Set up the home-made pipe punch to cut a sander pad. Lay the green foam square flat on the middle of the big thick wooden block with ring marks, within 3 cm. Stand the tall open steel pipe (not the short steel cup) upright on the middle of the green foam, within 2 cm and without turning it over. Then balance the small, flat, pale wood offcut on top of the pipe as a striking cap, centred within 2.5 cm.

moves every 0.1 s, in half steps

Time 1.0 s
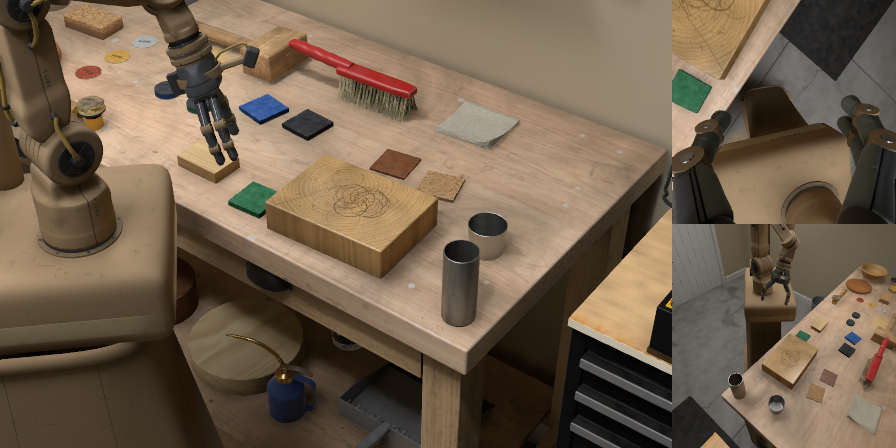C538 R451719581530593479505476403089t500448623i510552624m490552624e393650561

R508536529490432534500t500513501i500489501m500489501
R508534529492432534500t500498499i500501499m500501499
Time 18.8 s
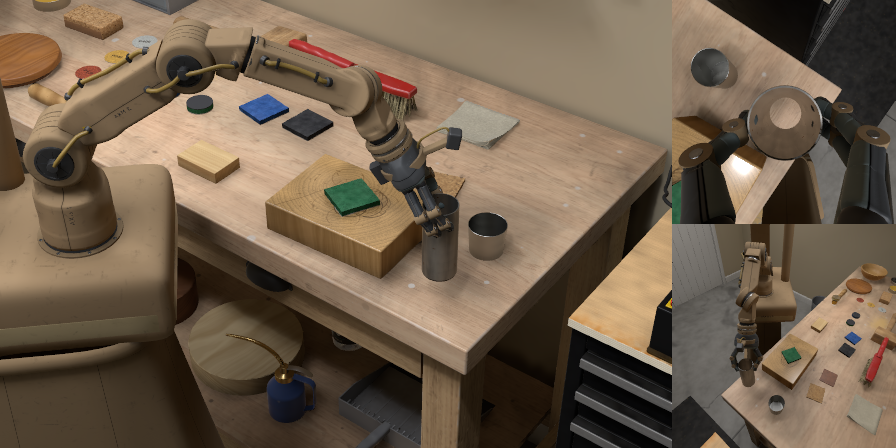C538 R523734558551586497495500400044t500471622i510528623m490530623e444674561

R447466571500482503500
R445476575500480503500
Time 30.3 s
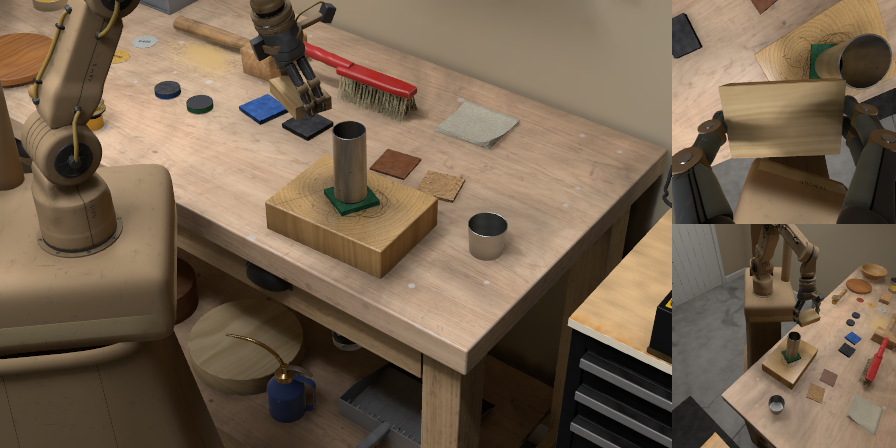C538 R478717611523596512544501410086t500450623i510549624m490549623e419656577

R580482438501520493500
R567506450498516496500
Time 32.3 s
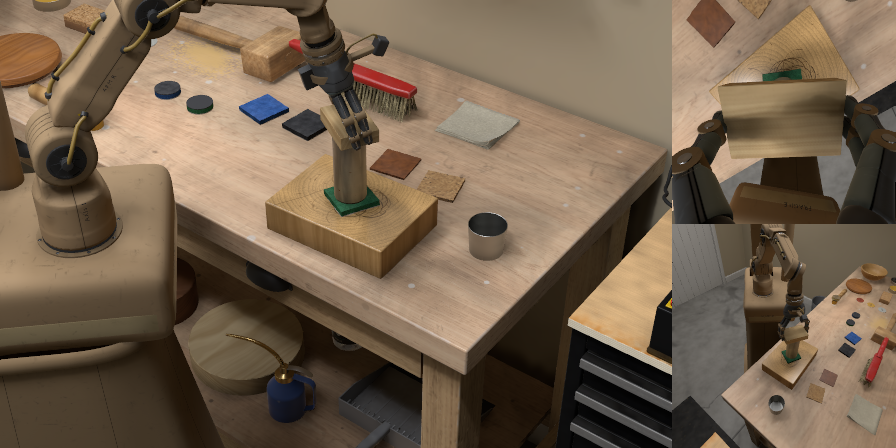C538 R494724599524597509533500406086t500450623i510549623m490549623e430662576

hold
hold
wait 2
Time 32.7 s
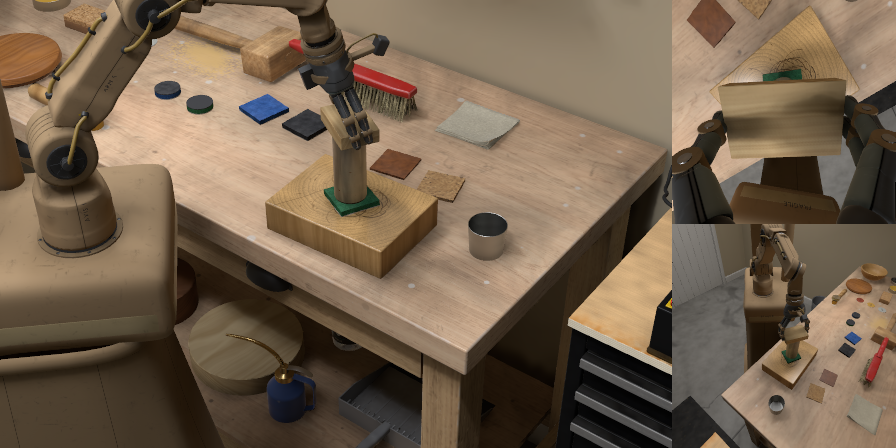C538 R494724599524597509533500406088t500448623i510550624m490550624e430662576

Rt500509501i500492501m500492501
Rt500504501i500497501m500497501
Rt500499500i500501500m500501500
Rt500499500i500501500m500501500
Rt500499500i500502500m500502500
Rt500498500i500502500m500502500
Rt500495500i500504500m500504500
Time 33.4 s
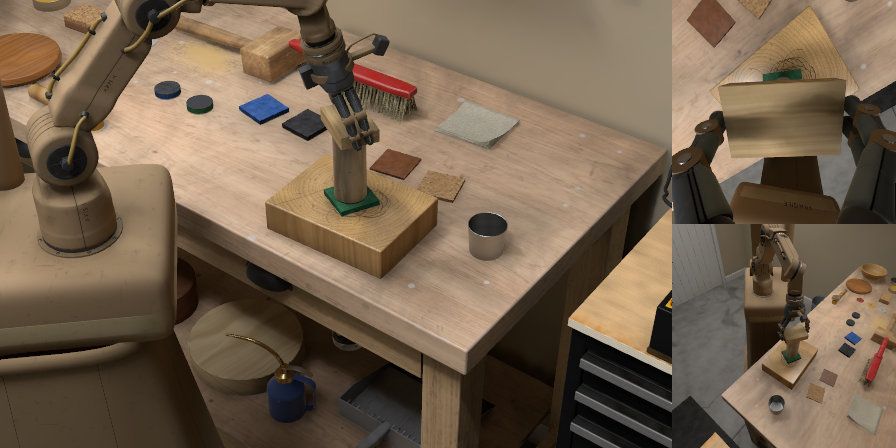C538 R494724599524597509533500406092t500446623i510552623m490552624e430662576

Rt500493500i500506500m500506500
Ri500506500
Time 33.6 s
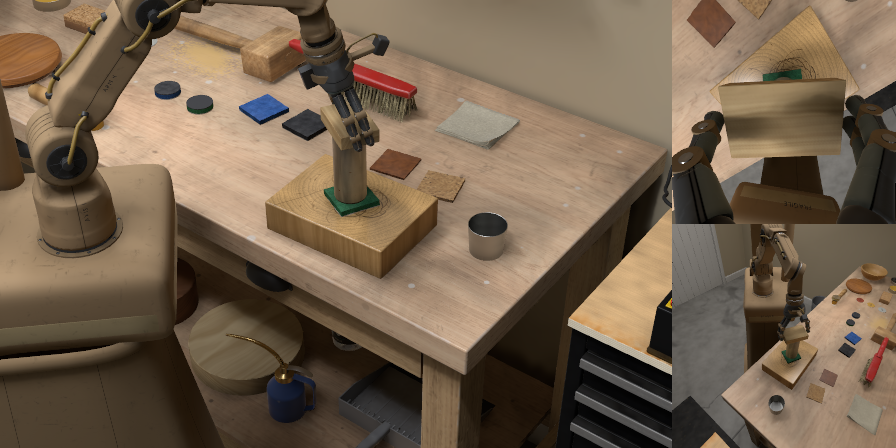C538 R494724599524597509533500406101t500442622i510557623m490557623e430662576

Rm500503500
hold
Rm500501500
hold
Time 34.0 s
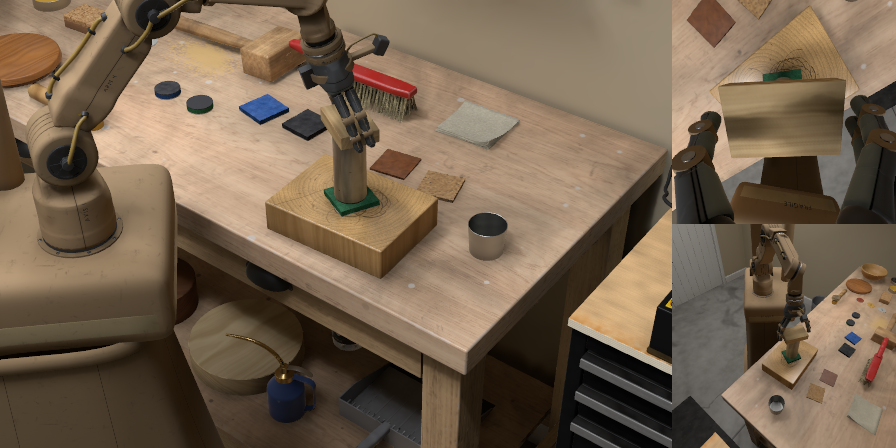C538 R494724599524597509533500406105t500440622i510559623m490559623e430662576

R498494496
R496486496
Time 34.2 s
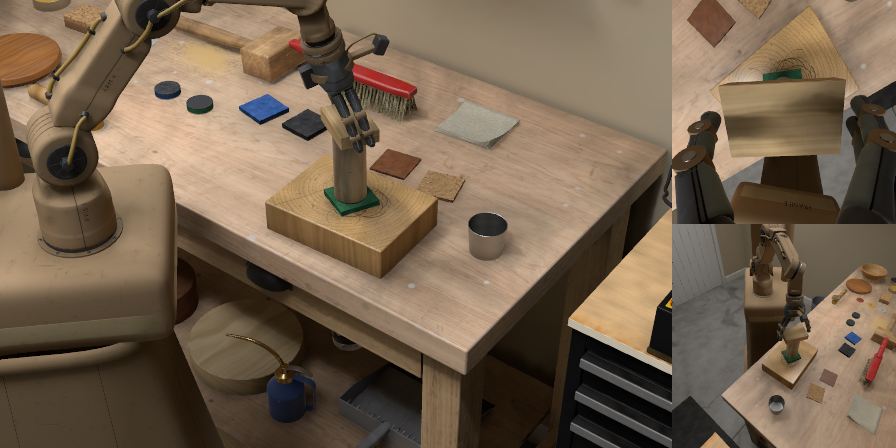C538 R494723599524597509533500406105t500440622i510559623m490559623e430662576

R491472495
R483458492
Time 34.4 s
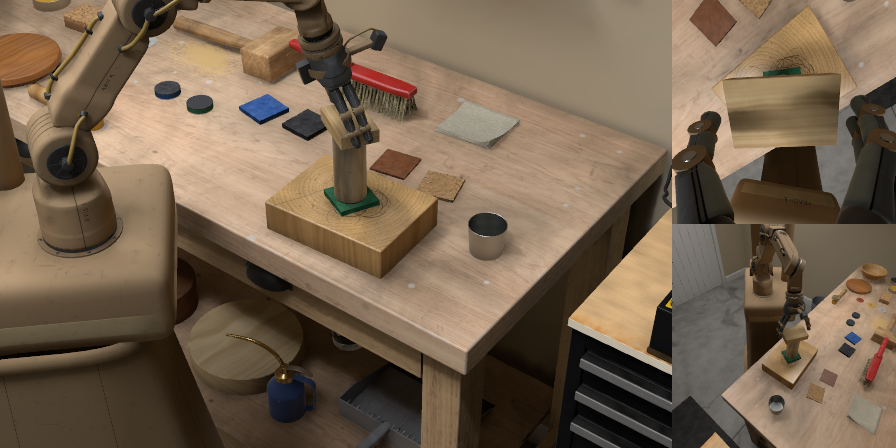C538 R493721599524597509533500405105t500440622i510559623m490559623e429661575

R473450488
R466448484
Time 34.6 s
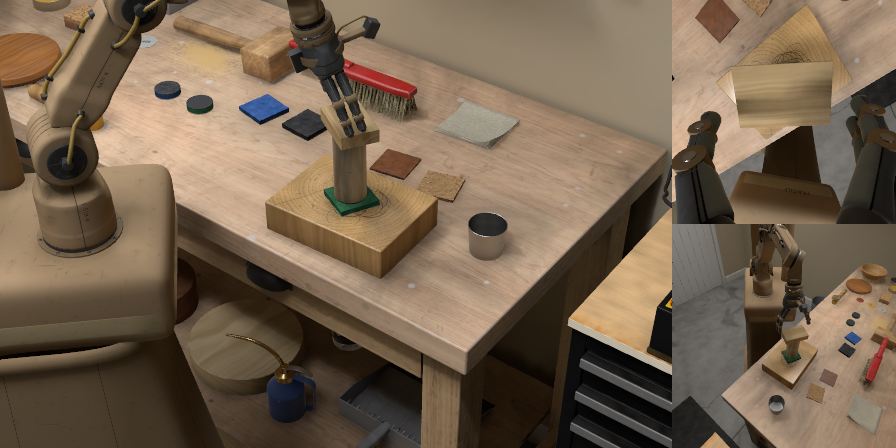C538 R490715598525596509533500405105t500440622i510559623m490559623e426659574

R466456484
R469468487
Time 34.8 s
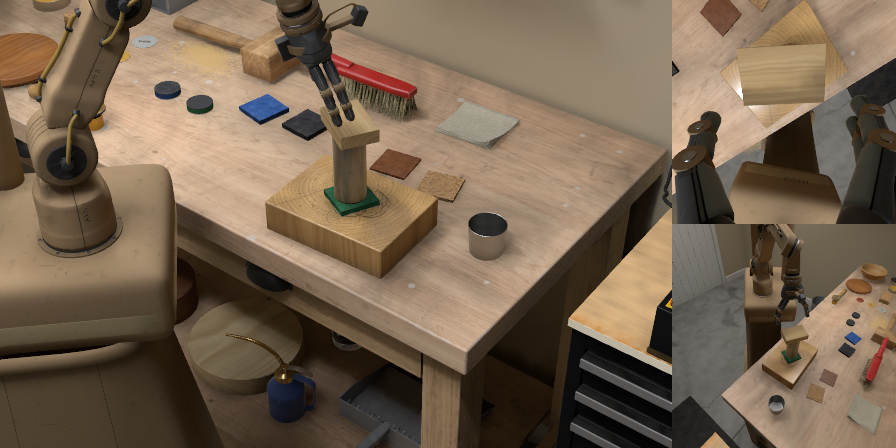C538 R486710596525596509533500406105t500440622i510559623m490559623e421656573

R479480491
R489488495
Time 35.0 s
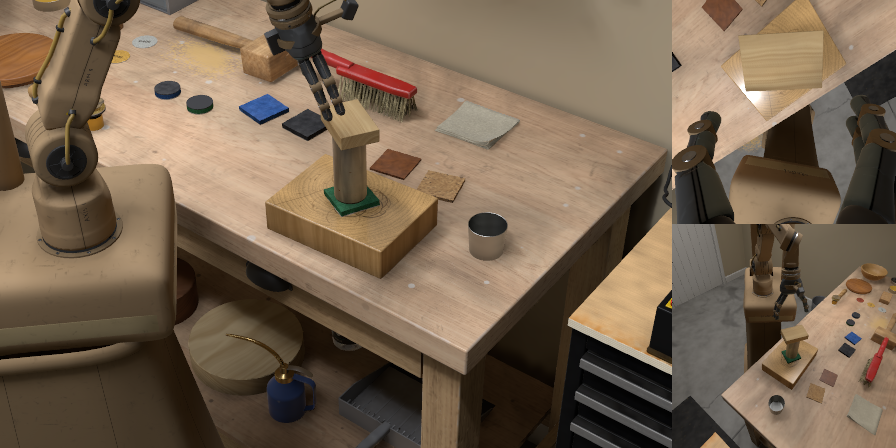C538 R483707595525596509533500405105t500440622i510559623m490559623e419655572

R496494496
hold
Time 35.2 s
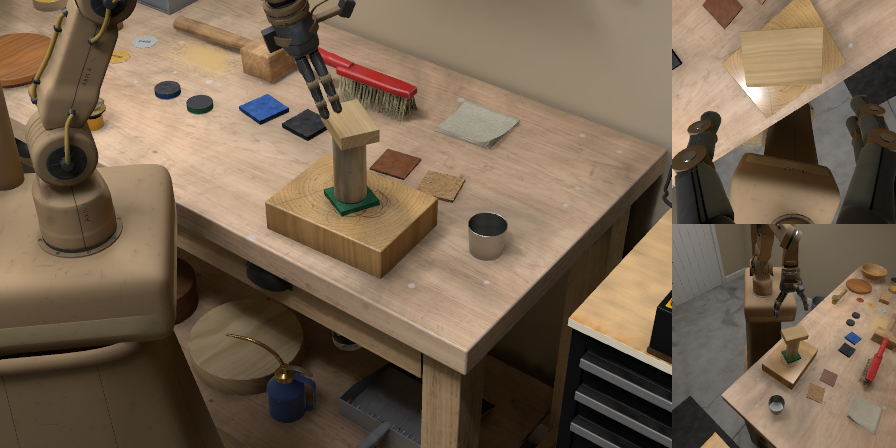C538 R482706595525597509533500406105t500440622i510559623m490559623e418655572

hold
hold
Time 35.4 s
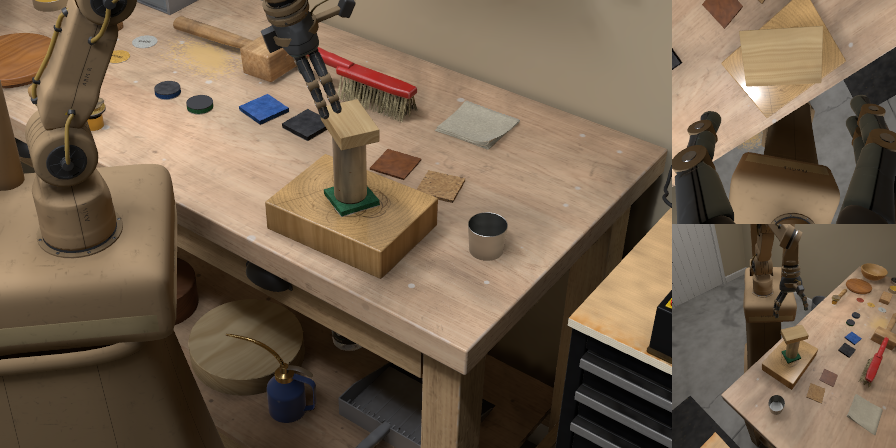C538 R482706595524597509533500406105t500440622i510559623m490559623e418655572

hold
hold
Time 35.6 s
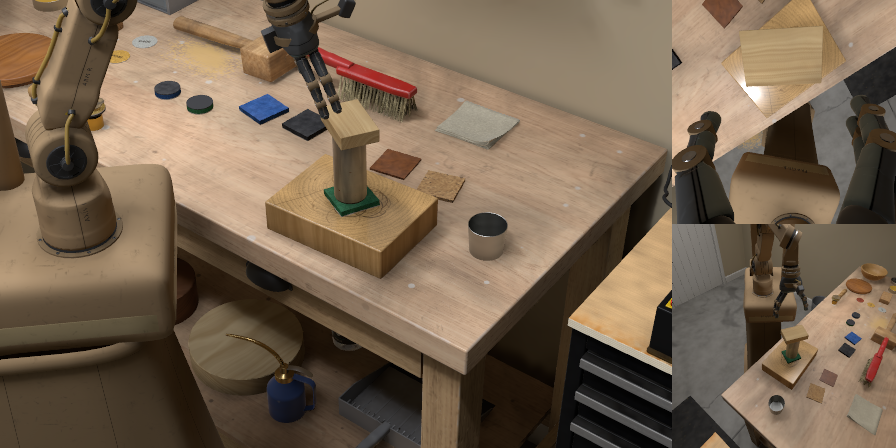C538 R482706595524597509533500406105t500440622i510559623m490559623e418655572

hold
hold
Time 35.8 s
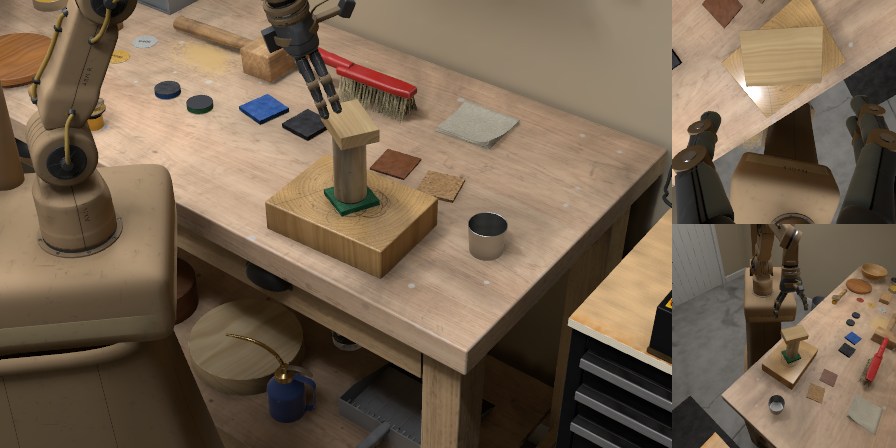C538 R482706595524597509533500406105t500440622i510559623m490559623e418655572

hold
hold
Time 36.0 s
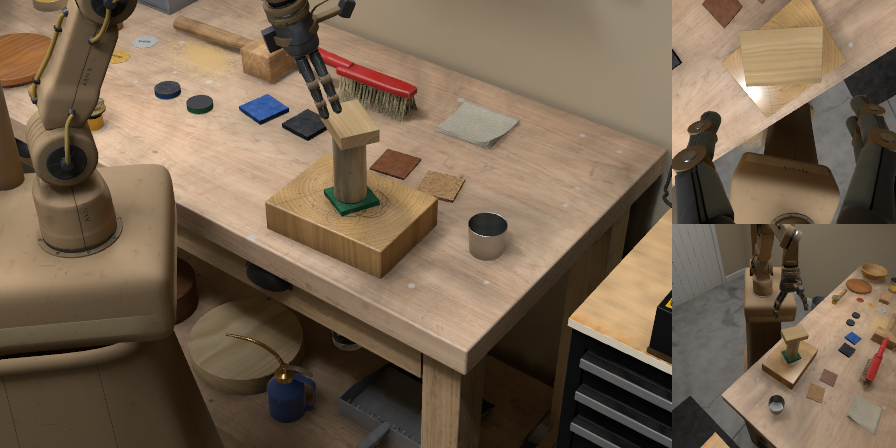C538 R482706595524597509533500406105t500440622i510559623m490559623e418655572

done
